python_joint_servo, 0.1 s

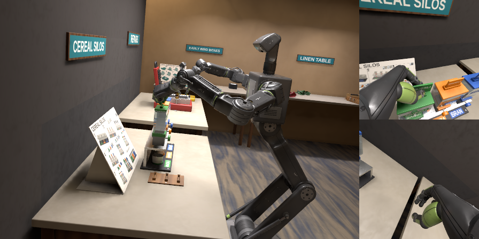R joints 100 82 -88 111 -104 70 -146, 466 -399 295, -1 0 -100, 100 -6 -1, 22, tips 15 28 124, 24 65 125, 6 66 125, -10 40 66, -22 39 60. L joints 70 55 -52 96 83 -60 50, 570 190 331, 1 -64 -77, -100 -2 0, 0, tips 16 -38 124, 24 -51 126, 6 -53 125, -10 -43 56, -22 -42 51. Torso joints 425. Base. Camera 473 1771 605, 0 -97 -22, -99 -2 10
right.servo_j([1.743, 1.435, -1.530, 1.939, -1.824, 1.222, -2.545])
right.gripper.move(0.022)
right.move_thumb(0.015, 0.028, 0.124)
right.move_index(0.024, 0.065, 0.125)
right.move_middle(0.006, 0.066, 0.125)
right.move_ring(-0.010, 0.040, 0.066)
right.move_little(-0.022, 0.039, 0.060)
left.servo_j([1.214, 0.953, -0.908, 1.679, 1.451, -1.044, 0.874])
left.gripper.move(0.000)
left.move_thumb(0.016, -0.038, 0.124)
left.move_index(0.024, -0.051, 0.126)
left.move_middle(0.006, -0.053, 0.125)
left.move_ring(-0.010, -0.043, 0.056)
left.move_little(-0.022, -0.042, 0.051)
torso.move(0.425)
base.move(0.000, 0.000, 0.000)

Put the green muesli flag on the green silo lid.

right.move_index(0.024, 0.066, 0.126)
left.servo_j([1.206, 0.955, -0.910, 1.682, 1.448, -1.039, 0.872])
left.move_thumb(0.017, -0.054, 0.119)
left.move_index(0.023, -0.048, 0.125)
left.move_middle(0.006, -0.048, 0.122)
left.move_ring(-0.010, -0.042, 0.056)
left.move_little(-0.022, -0.042, 0.050)
